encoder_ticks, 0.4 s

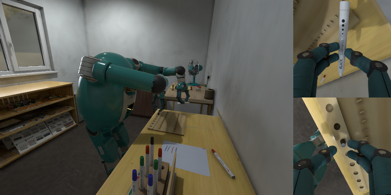R joints 93 6 -77 94 77 -89 124, 290 150 59, 0 0 -100, 95 -31 0, 18, tips 0 -18 145, 12 18 146, -12 17 147. L joints 59 68 -42 115 80 -78 -85, 469 209 121, 21 -25 -94, 77 64 0, 7, tips 0 12 145, 12 -12 146, -12 -12 146. Torso joints 467. Base. Camera 501 -767 428, -30 91 -28, 95 32 1
3104,2118,1170,3121,2924,1037,3464,18,0,-18,145,12,18,146,-12,17,147,2723,2826,1572,3357,2954,1160,1086,7,0,12,145,12,-12,146,-12,-12,146,467,0,0,2048

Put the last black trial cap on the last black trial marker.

3086,2111,1140,3105,2905,1066,3457,19,0,-18,145,12,18,146,-12,17,147,2722,2826,1571,3356,2953,1160,1085,0,0,-13,131,12,7,137,-12,7,137,467,0,0,2048
